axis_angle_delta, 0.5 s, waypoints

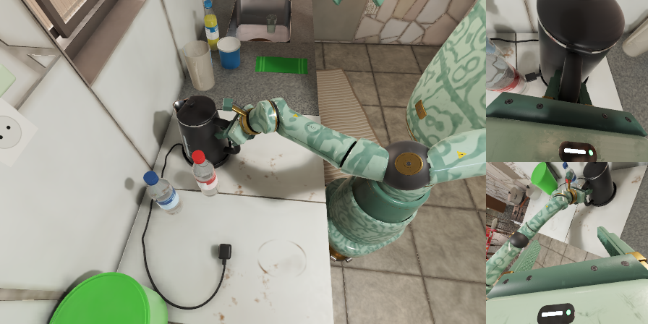R 393 -88 450, 47 61 -64, 51 -78 -36, 110. L 708 79 153, 71 -24 -66, -32 -95 0, 24. Camera 566 522 724, 10 -51 -86, -99 -12 -4

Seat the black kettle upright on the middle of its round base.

right position: -0.2 0.0 0.0; rotation: 0.18 -0.96 0.20 0.1
left position: 0.0 0.1 -0.3; rotation: -0.31 -0.95 0.04 1.1; gripper: 6.1
